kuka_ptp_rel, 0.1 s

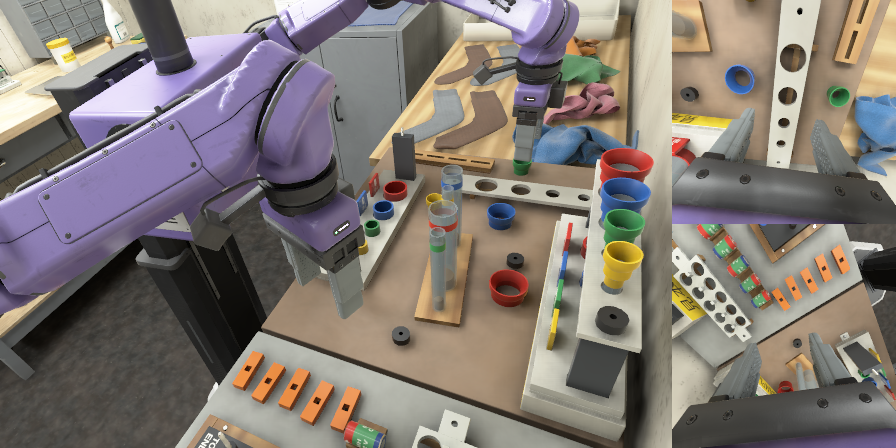R joints 143 72 60 116 -23 -127 27, 413 -315 238, 0 0 -100, -87 50 0, 59. L joints 118 21 51 67 -27 -93 50, 615 171 134, -1 1 -100, 19 98 1, 70. Torso joints 719. Base. Camera 579 -599 583, -35 70 -63, 93 32 -16

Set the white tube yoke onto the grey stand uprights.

L: PTP_REL {A1 -1.71, A2 -0.39, A3 -0.55, A4 -0.80, A5 -0.95, A6 2.07, A7 -0.66}
